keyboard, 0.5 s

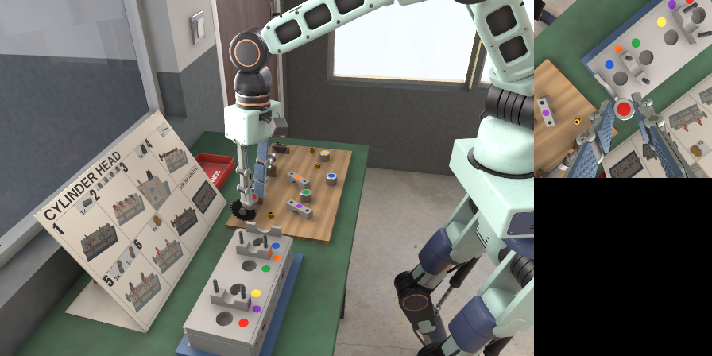R -56 496 689, -7 99 -10, -64 -12 -76, 28. Base. Camera 688, -3 56 83, 100 6 0

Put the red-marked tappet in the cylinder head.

> a33 r11 s113 k12 e38 l6 x9
